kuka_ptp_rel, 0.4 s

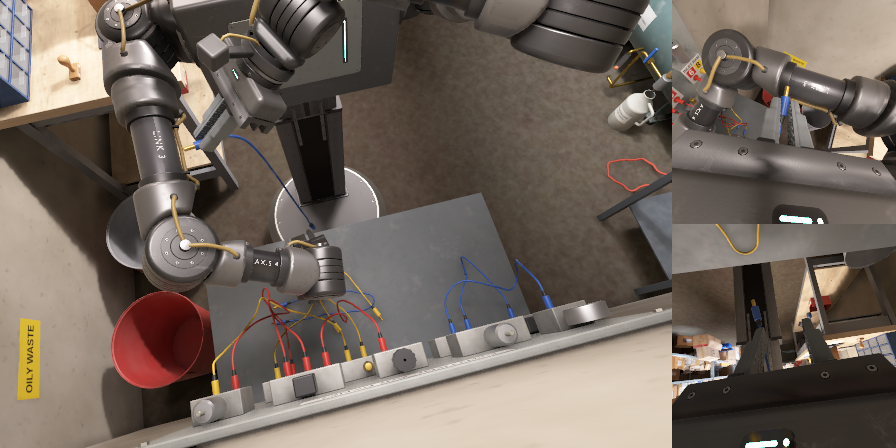R joints 85 2 -119 85 -75 38 158, 350 -95 183, -67 -12 -73, 18 -98 0, 45. L joints 121 3 -69 125 -60 -6 152, 321 -160 619, 20 -76 -61, -97 -26 1, 10. Torso joints 914. Base. Camera 649 -33 1078, -33 4 -94, 22 97 -4

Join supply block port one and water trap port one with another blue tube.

L: GRIP(0.4)
